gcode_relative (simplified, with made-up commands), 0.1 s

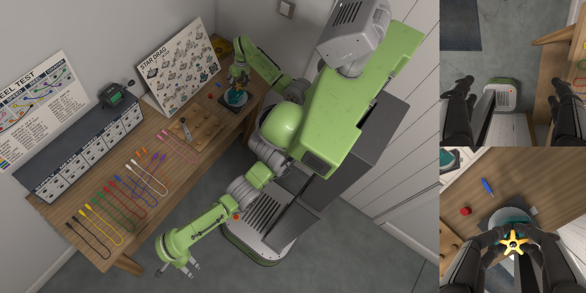R 474 -225 100, 0 0 -100, -55 -84 0, 2, tips 18 -9 145, 18 9 145, -18 18 146, -18 -17 146. L 151 567 152, 1 -1 -100, 100 0 1, 126, tips 18 74 147, 18 -74 147, -18 -74 147, -18 74 147. Base. Camera -26 639 1309, 26 -39 -88, -79 -62 4

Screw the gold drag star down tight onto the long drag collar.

T1 G91 G1 X-2.5 Y-1.6 Z0.0 A0.0 B0.1 C-12.1 S0.0
